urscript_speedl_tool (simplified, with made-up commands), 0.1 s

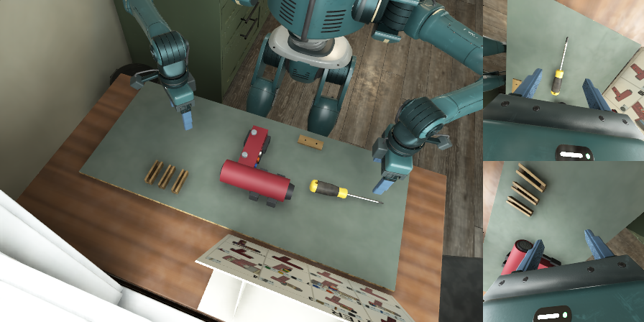R -136 685 573, 1 100 0, -48 0 88, 80. L 352 683 399, 0 100 0, -23 0 -97, 80. Base. Camera 839, 3 85 53, 100 -3 0

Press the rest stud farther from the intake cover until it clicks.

right: speedl(in_tool([0.010, 0.005, -0.002, 0.00, 0.00, 0.00]), a=5)
right: rq_move(70)
left: speedl(in_tool([0.000, 0.000, 0.000, 0.00, 0.00, 0.00]), a=5)
left: rq_move(71)
set_base([0.000, 0.000, 0.00])
